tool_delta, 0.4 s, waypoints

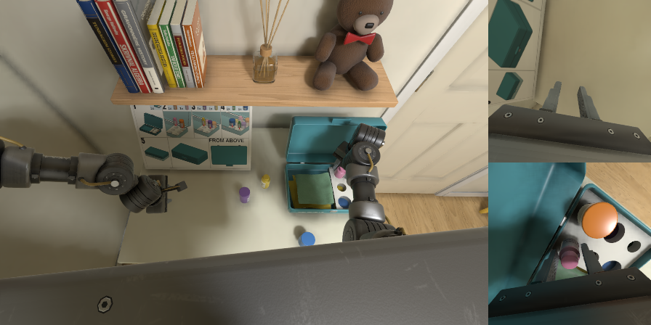R 364 764 400, 0 100 0, 69 0 -73, 44. L -259 733 295, 0 93 37, 3 37 -93, 32. Base. Head -6 60. Camera 1619, 0 87 50, 100 0 0

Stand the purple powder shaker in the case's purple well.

R487494462500500500500 L500500500 B500500500
